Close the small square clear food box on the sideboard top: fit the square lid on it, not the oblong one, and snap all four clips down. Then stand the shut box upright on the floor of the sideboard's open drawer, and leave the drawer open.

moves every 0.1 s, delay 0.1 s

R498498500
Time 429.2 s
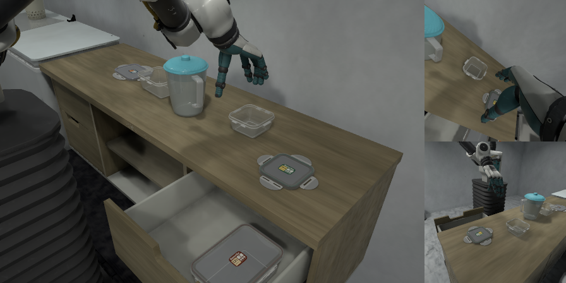C533 R512585439500600500571500570096t515488623i521606624m504606625r487607622l472604602e463500356

R498495500
R498487500e499491498
R499478500e498481500
R499470501e497473501
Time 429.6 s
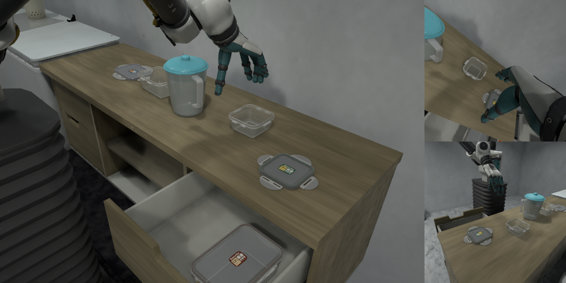C533 R512582439500600500571500570096t515488623i521606624m504606625r487607622l472604602e463499356

R498474501e498475501
R498477501e499478501
R499482500e501482500
R500483500e502482500
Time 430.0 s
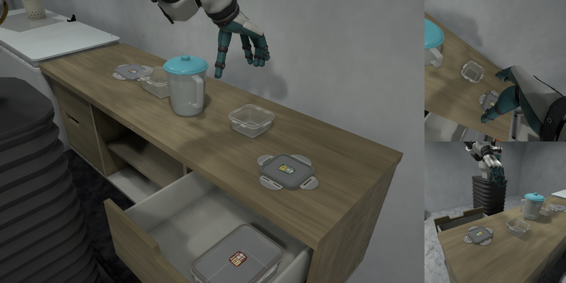C533 R512573439500600500571500570096t515488623i521606624m504606625r487607622l472604602e461488357

R499488501e504485501
R499495501
hold
hold
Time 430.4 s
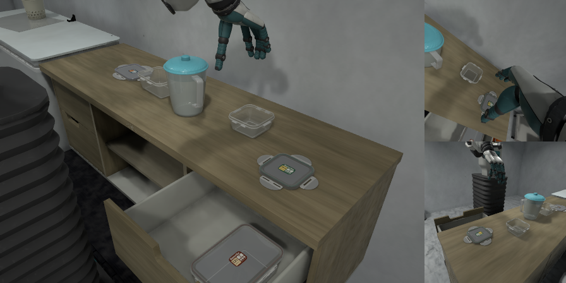C533 R512569439500600500571500570096t515488623i521606624m504606625r487607622l472604602e462482358

hold
hold
hold
Rt500497499i500504498m500502499
Rt500489495i500512494m500508496r500505498l500502499
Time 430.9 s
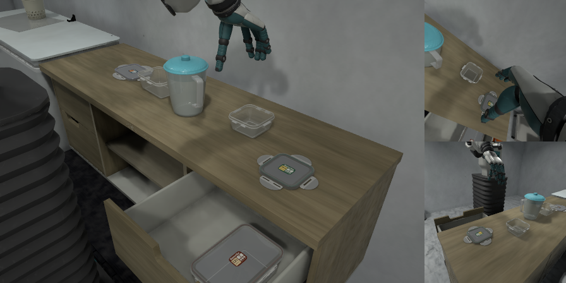C533 R512570439500600500571500570096t515488623i521606624m504606625r487607622l472604602e462482358

Rt500482490i500521487m500512492r500511494l499507495
Rt500481487i500520485m500519486r500519487l498515488
Rt501487488i500514488m500513489l498516485
Rt503493493i500508492m500510492r500508493l499511489
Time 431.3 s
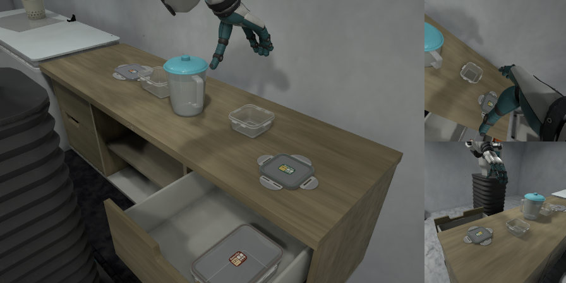C533 R512569439500600500571500570096t515468611i521625613m504623614r487622612l471615594e462482358

Rt500497496i500504496m500505496r500506494
Ri500501498l499504496
hold
R499498500t499500500l499504496
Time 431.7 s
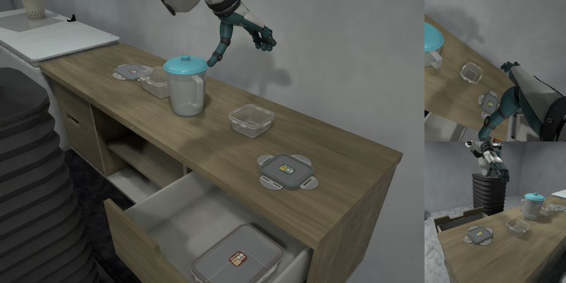C533 R512569439500600500571500570096t516463606i521630607m504630608r487630605l470621588e462482358

R501497499500500499500l499503496
R504495497501500498500
R507494496502499497500
R510493494502499496500
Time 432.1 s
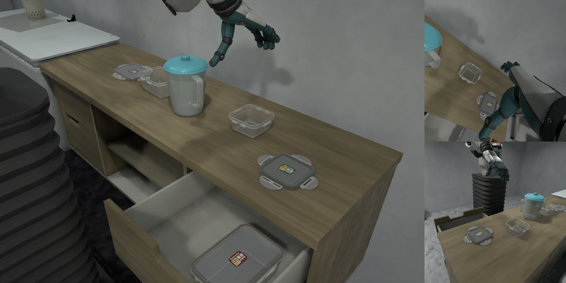C533 R514569439501600501571499570096t515464606i521630607m504630608r487630604l469625584e462483357

R513492492502499495500
R516491490502500494500
R518491487503500493500
R520491485503500492500
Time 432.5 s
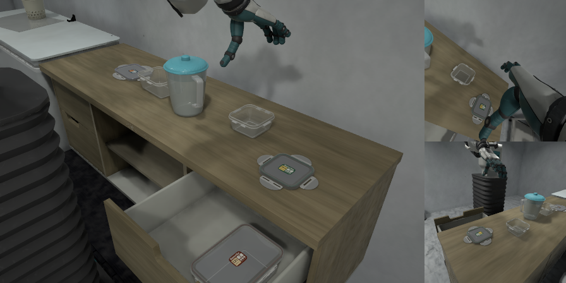C533 R520566435508600504570492571096t515464606i521630607m504630608r487630604l469625583e462488351

R521491483503499491500
R523492481502500491500
R523495480502501491500
R524497479502501491500
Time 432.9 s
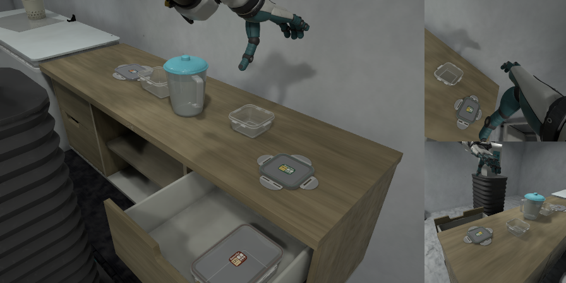C533 R529563428519598507568481571096t515464606i521630607m504630608r487630604l469625583e462499341

R524500478502501490500
R523503477501502491500
R521507477501503491500
R520510479500503492500
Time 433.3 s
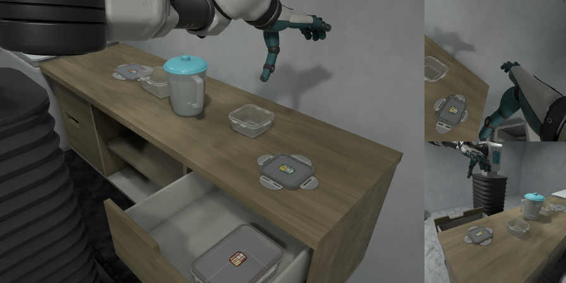C533 R540564419532594509567471569096t515464606i521630607m504630608r487630604l469625583e461516333

R518514481500503492500
R516517483499503493500e494554500
R513522486499503494500e493558505
R512524489498503495500e493553510
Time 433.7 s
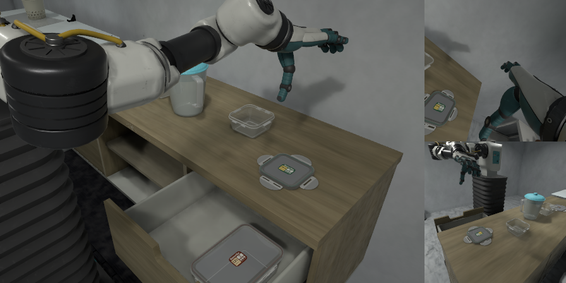C533 R547570411541591508566465566096t515464606i521630607m504630608r487630604l469625583e458538331

R509526494498503496500
R506528498497503497500
R504527502497502498500
R501528506497501499500
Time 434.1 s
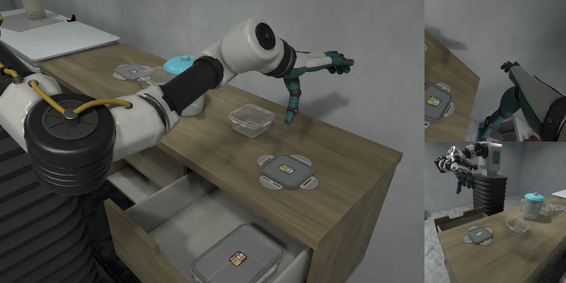C533 R551581409545589503567464565096t515464606i521630607m504630608r487630604l469625583e455558336

R499527509497501499500
R497527512497501500500
R496524514497500500500
R495522516497499501500
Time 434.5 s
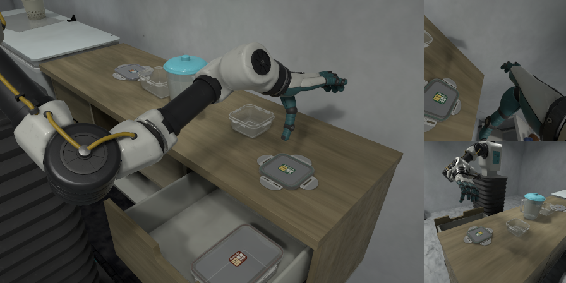C533 R551592412546589499568466565096t515464606i521630607m504630608r487630604l469625583e452574346

R494520516497499501500
R494517516497499501500
R494513516
R494511514498499501500
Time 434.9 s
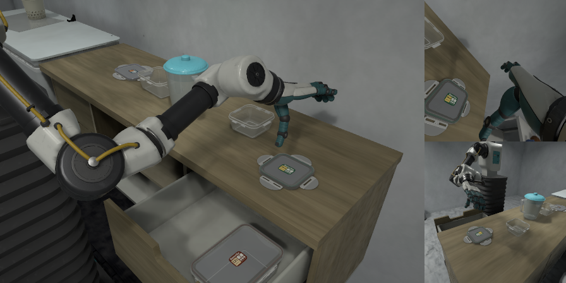C533 R549600418545589496567469568096t515464606i521630607m504630608r487630604l469625583e449583357

R495508512
R496506509499499500500
R496503506499499500500
R497500503
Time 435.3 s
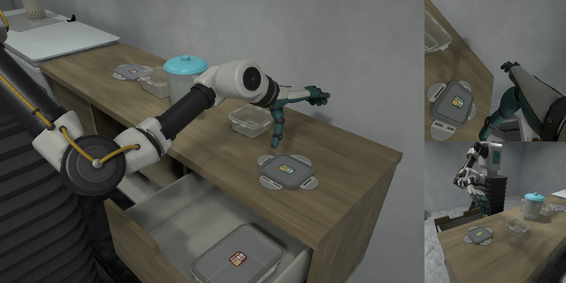C533 R548604422544590495566471569096t515464606i521630607m504630608r487630604l469625583e448587363

hold
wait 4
R498497501
R498496501
hold
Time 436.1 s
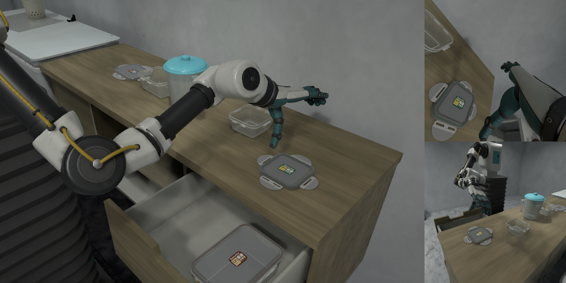C533 R547604423544590495566471569096t515464606i521630607m504630608r487630604l469625583e447588364

hold
hold
R499504500499500503500t500506506i500490508m500491508r500491508l503493508
R500511500499500506500t500512510i500488510m500488510r500488510l503491510
R500521501498500511500t500511509i500489509m500488509r500488509l502492509
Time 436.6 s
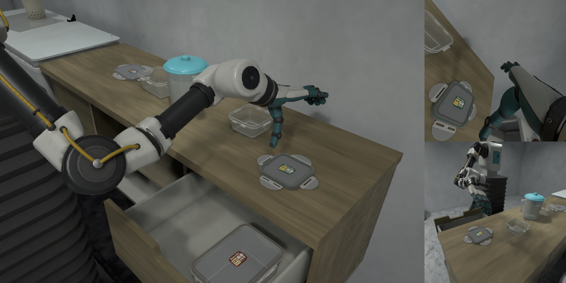C533 R547605423542591494567474569096t515467610i521624611m504626613r487626609l471621588e448588366

R501528501496500514500t500508506i500495504m500495504r500495504l501497503
R501533501495500516500t500502502i500499500m500499500r500498502l500497503
R501534501496500516500t500504501i500494502m500497501
R500532501497500512500t500498498i500499501m500499501
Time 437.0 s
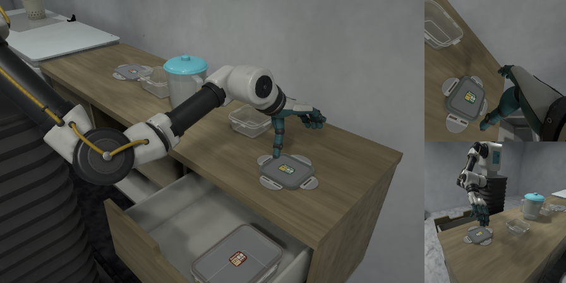C533 R548616423526596491570488570096t515477618i521617617m504618618r487618615l472615594e450588372

R499528501499500507500t500500499i500500501
R498524500t500505502i500499501m500499501
R498518500t501517506i500492503m500495502
R498510500t500499500i500501500m500500499
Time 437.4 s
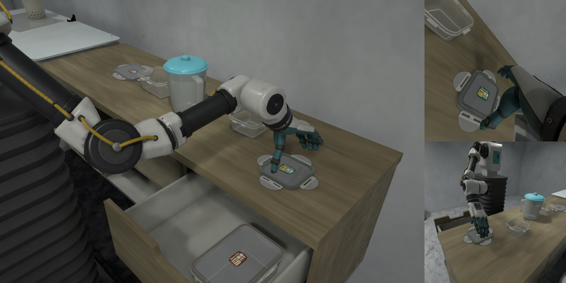C533 R547628423514598488571498570096t515478617i521615619m504616620r487617616l472614595e451587378

R499503500m500502499
hold
Ri500501499
hold
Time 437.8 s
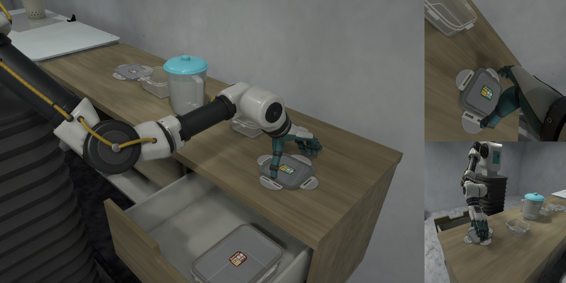C533 R548631423515598488571498570096t515479618i521616619m504616619r487617616l472614595e451588379

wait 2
R498499500
R499501499499500500500
R499503498
R499504498
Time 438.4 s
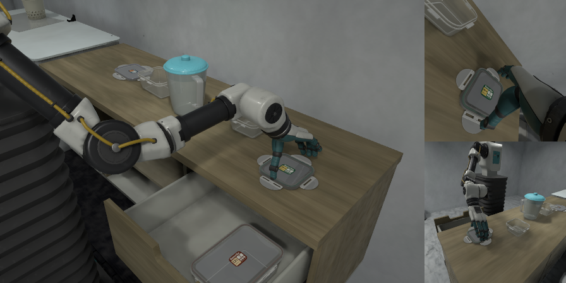C533 R548632422515598488571498570096t515478618i521616618m504616619r487617616l472614595e451588379

R499504499
R499504500
R499503500
R498504500
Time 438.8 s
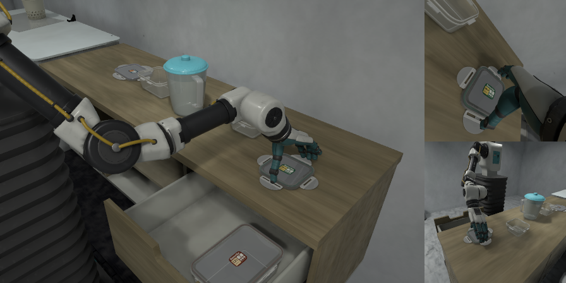C533 R548635422515598488571498570096t515478618i521616618m504616619r487617616l472614595e451588380

R498504500
R499504500
R499503500
R499504500
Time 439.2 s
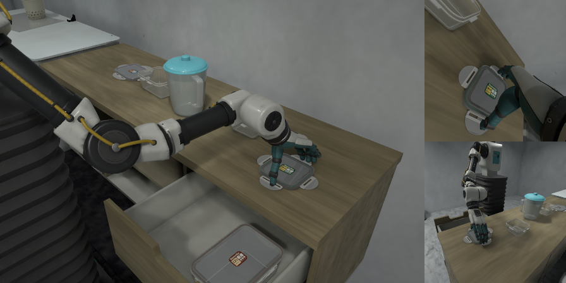C533 R548636422515598488571498570096t515477617i521616618m504616619r487617616l472614595e450589381

R499498500t501501500
R499497499
hold
hold
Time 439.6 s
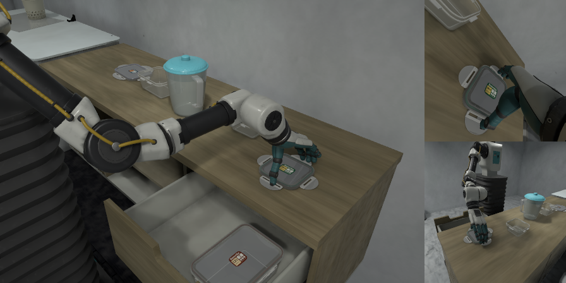C533 R548636422514598487571499570096t515478617i521616618m504616619r487617616l472614595e451588381

hold
hold
R499499500t500505503i500495503m500495503r500494503l500495504
R499501500
R499503500i500495503m500495503
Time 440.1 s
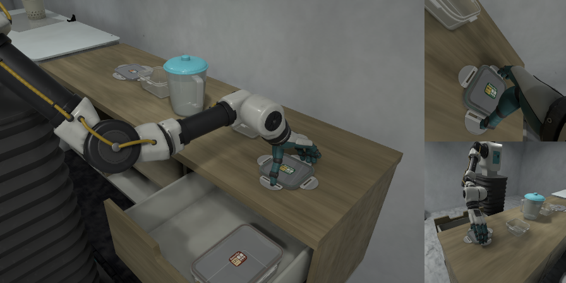C533 R548636422515598488571498570096t515478618i521614619m504614621r487614617l472611598e450588381

R499504499
R499505499
Rt500504501m500499500
Rt500509503i500495502m500497501
hold
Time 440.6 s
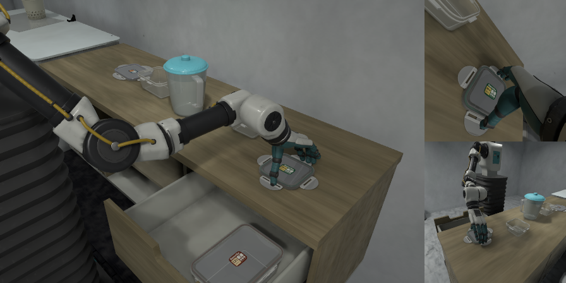C533 R548636422515598488571498570096t515478618i521612621m504613622r488611619l472609599e451588381

R498504499
hold
hold
R499505499
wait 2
R499500500r500495503l500495503
R499501499
R499500499
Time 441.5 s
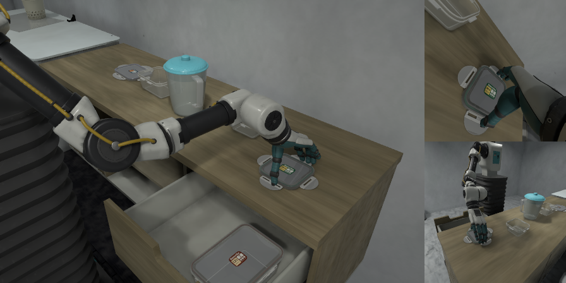C533 R548636422515598488571498570096t515481619i521611621m504613622r488610620l472607600e451588381

R498498499
R498494500
R498489501t500504501i500496501r500499500
R498481504m500498500
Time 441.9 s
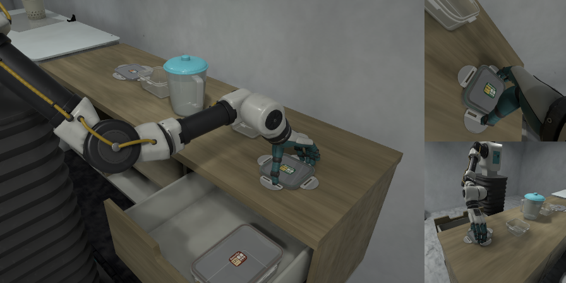C533 R548635422514598487571499570096t515485621i521610622m504611623r488607622l472604602e451588380

R496475507
R496470509i500496502
R495469510
R494469513
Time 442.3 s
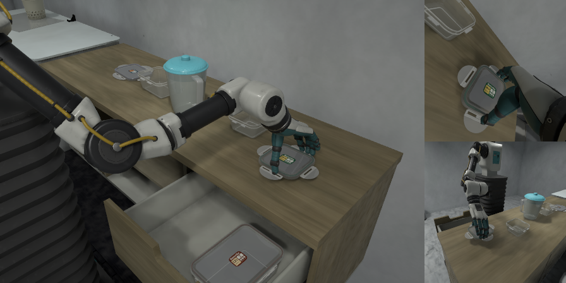C533 R547627424515598488571498570096t515485621i521610622m504610623r488606622l472604602e451588380

R492473518
R489479528
R486487536500499500500
R484495541
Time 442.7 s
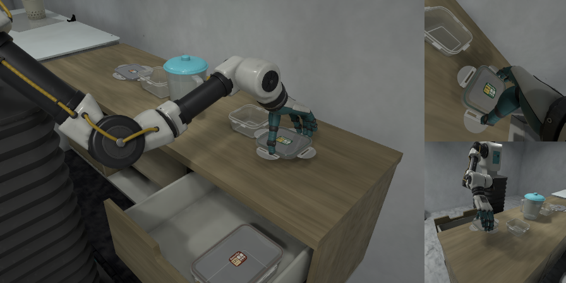C533 R545617431515598488571498570096t515485621i521610622m504610623r488606622l472604602e452587384

R484499542
R483501543
R483501543500499500500
R483501543
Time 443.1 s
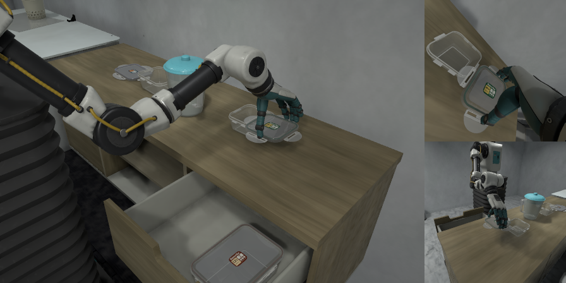C533 R539617447515598488571498571096t515485621i521610622m504610623r488606622l472604602e448589398

R483501543
R483500543
R484501541
R487500534
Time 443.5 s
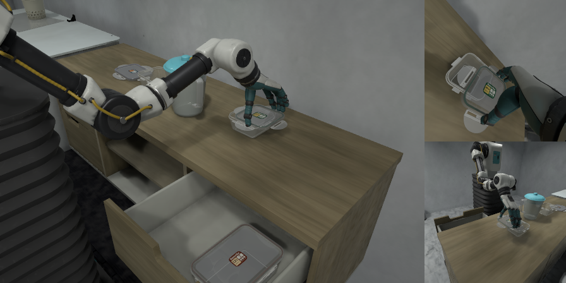C533 R533618464514598488570499571096t515485621i521610622m504610623r488606622l472604602e443588412

R489500525500499500500
R494499514
R497498505
hold
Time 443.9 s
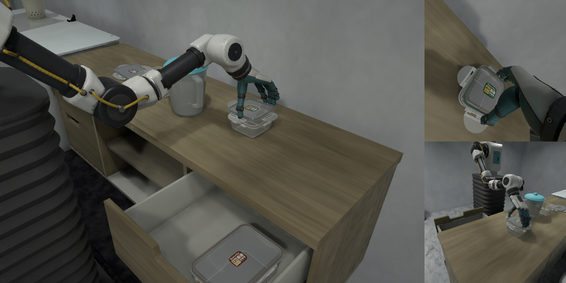C533 R529619475514598488569499572096t516485621i521610622m504610623r488606622l472604602e441586421

hold
Rt499502501
hold
hold
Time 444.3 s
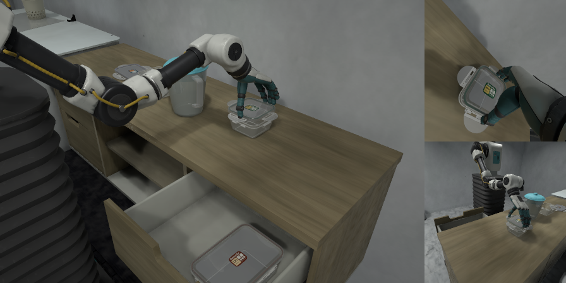C533 R529619475515598488569499572096t515485621i521610622m504610623r488606622l472604602e441586421

R499500500t499504501m500498501r500499500l500499501
R499502500
R499504499501501500500
R499504499
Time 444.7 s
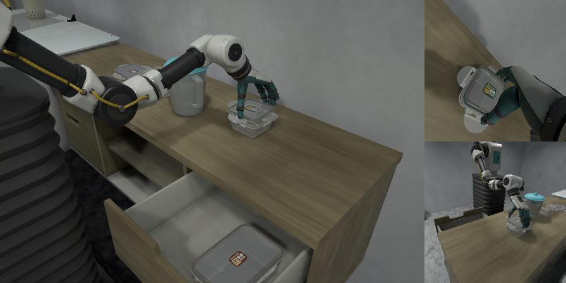C533 R529619475514598488569499572096t515485621i521610622m504610623r488605622l472604603e441586421

R500504499
R499503500
R499503500500500501500
R498503500t500502501
